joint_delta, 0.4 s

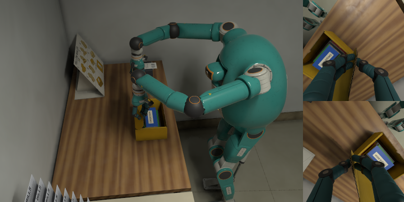R joints 83 44 -59 76 82 -96 -91, 552 -160 205, 2 1 -100, -75 66 -1, 0, tips 0 -10 145, 12 3 145, -12 7 146. L joints 84 44 -60 76 83 -96 -89, 548 158 204, 1 0 -100, 74 68 1, 0, tips 0 10 145, 12 -4 145, -12 -7 146. Torso joints 484. Base. Camera 548 1348 1238, -4 -78 -62, -100 7 -3

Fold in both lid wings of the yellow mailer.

R490478519543488481894501t500514493i500494497m500488494 L491477518539490481893501t500486494i500507496m500512495 B500500500
